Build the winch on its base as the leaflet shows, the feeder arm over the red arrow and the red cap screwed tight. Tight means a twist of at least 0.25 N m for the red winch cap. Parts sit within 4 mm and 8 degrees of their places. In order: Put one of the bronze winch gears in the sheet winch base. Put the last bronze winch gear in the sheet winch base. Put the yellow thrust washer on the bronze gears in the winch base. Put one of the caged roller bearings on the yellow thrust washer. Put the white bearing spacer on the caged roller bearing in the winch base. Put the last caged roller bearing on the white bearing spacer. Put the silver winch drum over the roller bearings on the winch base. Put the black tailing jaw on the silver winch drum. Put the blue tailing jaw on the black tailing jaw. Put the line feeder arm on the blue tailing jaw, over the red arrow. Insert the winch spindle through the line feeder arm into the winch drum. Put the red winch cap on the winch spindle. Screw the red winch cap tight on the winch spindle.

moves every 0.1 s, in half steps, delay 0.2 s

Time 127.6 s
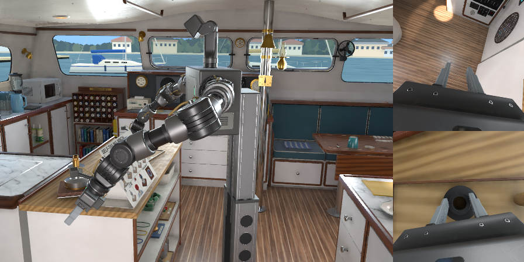C513 R381668815451587507515500599048e460565797 L403628504436577499499500600037e502544494

R500488500
R500476500
R500462500
R501454498
R500460500
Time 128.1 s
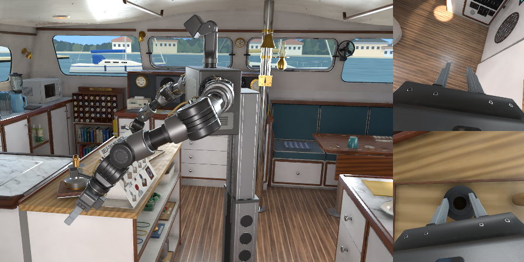C513 R381666815451587508515500599048e461563798 L403628504436577499499500600037e502544494

R502476501
R500488500
R500496500
hold
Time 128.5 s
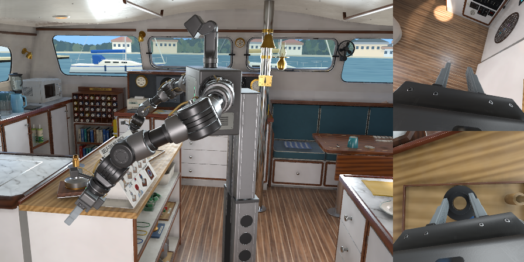C513 R381658815451587508515500599048e463558800 L403627504436577499499500600037e502544494

hold
R494490471500494500500
R487478439500488500500
R481468410502484501500
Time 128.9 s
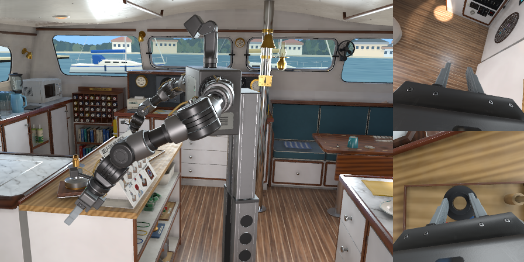C513 R381658814451587507515500599048e464558800 L403628504436577499499500600037e502544494

R480464396500482500500e491482499
R477460385500478500500
R476460386500478500500
R477462385498478499500
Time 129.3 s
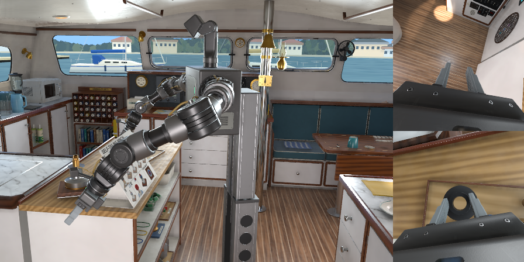C513 R377651796450587502504500600048e463555801 L403627504436577499499500600037e502544494

R477462385498478499500
R478462387500478500500
R477462385500478500500
R476460386498480499500
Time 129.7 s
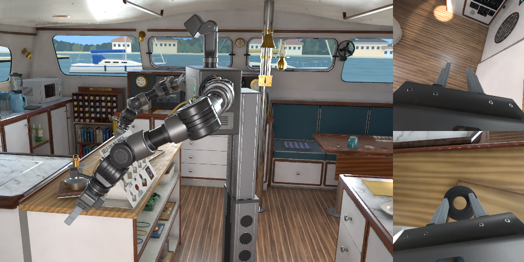C513 R373643772451587494488500599048e459554799 L403628504436577499499500600037e502544494

R476462386498480499500
R477462385500478500500e446502466
R477460385500478500500
R479460386500478500500
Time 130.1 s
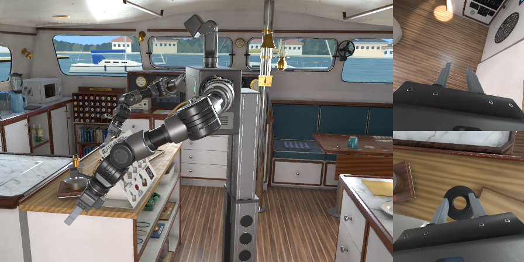C513 R368635749452587487473500596048e450556794 L403628504436577499499500600037e502544494

R480462387500478500500
R479462386500480500500
R478462387500480500500
R477460385500478500500
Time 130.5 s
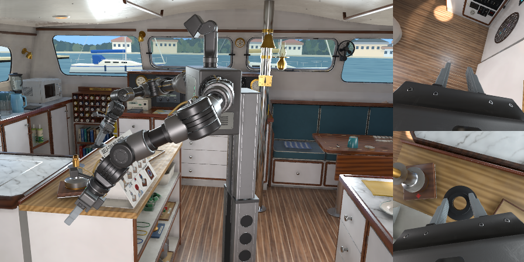C513 R363627725455587480458500591048e438557785 L403628504436577499499500600037e502544494

R479460388500478500500
R479460388500480500500
R479464388500480500500e443480423
R479470388500482500500
